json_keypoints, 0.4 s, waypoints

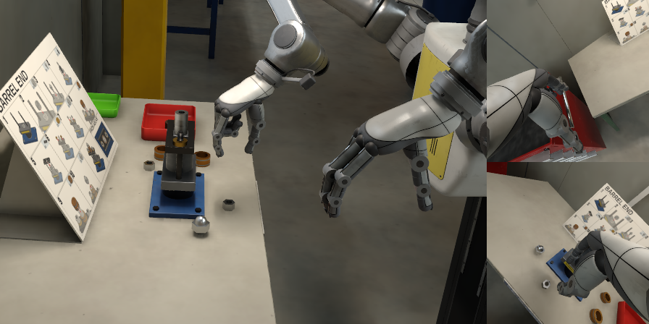R 517 13 138, 0 -1 -100, 97 22 0, 26, tips 14 23 134, 16 83 136, 7 47 80, -11 44 71. L 417 531 319, 0 0 -100, -100 0 0, 104, tips 9 10 133, 25 -112 135, 7 -113 135, -11 -113 131. Base. Camera 725 1292 750, -16 -88 -44, -99 13 8
{"right": {"points": [517.3, 13.9, 258.1, 494.8, 7.9, 138.2, 539.9, 18.3, 138.1], "thumb": [14.0, 22.6, 134.3], "index": [16.2, 83.2, 135.6], "middle": [6.5, 46.9, 80.1], "ring": [-10.7, 43.5, 71.3]}, "left": {"points": [417.4, 530.9, 439.1, 355.3, 530.7, 319.3, 479.0, 530.7, 319.0], "thumb": [8.8, 9.9, 133.1], "index": [24.9, -112.5, 134.8], "middle": [6.5, -112.6, 135.3], "ring": [-11.4, -113.3, 131.3]}, "base": [0.0, 0.0, 0.000]}

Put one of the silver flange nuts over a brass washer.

{"right": {"points": [521.3, 10.6, 178.2, 501.3, 3.4, 58.2, 540.6, 17.4, 58.1], "thumb": [13.8, 24.6, 133.7], "index": [16.5, 75.1, 135.2], "middle": [6.6, 46.8, 80.8], "ring": [-10.7, 43.0, 71.8]}, "left": {"points": [417.5, 531.2, 439.1, 355.4, 530.9, 319.2, 479.1, 530.9, 318.9]}, "base": [-0.1, 0.1, 0.000]}
